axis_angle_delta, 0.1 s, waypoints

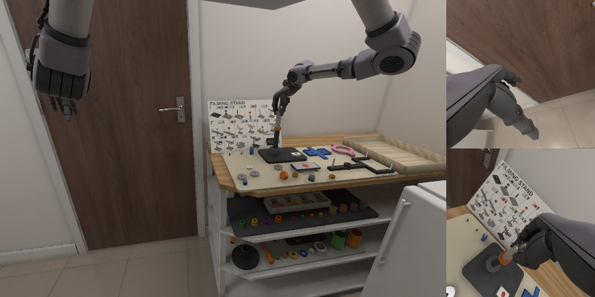R 378 -443 246, -1 1 -100, 100 -1 -1, 17, tips 14 30 124, 22 62 126, 5 63 125, -12 42 57, -27 39 52. L 592 424 272, 0 0 -100, -100 0 0, 96, tips 15 12 123, 26 -105 124, 5 -106 125, -16 -106 122, -40 -102 103. Base. Camera -395 246 471, 83 -41 -38, -44 -90 1

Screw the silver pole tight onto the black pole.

right position: 0.1 -0.1 0.0; rotation: -0.02 0.00 -1.00 40.3; gripper: 0.3; thumb: 0.4 1.9 -0.6; index: -0.1 -1.0 -0.3; middle: 0.0 -0.8 -0.3; ring: 0.0 0.0 -0.1; little: 0.0 0.1 -0.1
left position: 0.0 0.0 0.0
base: -0.1 0.0 0.0
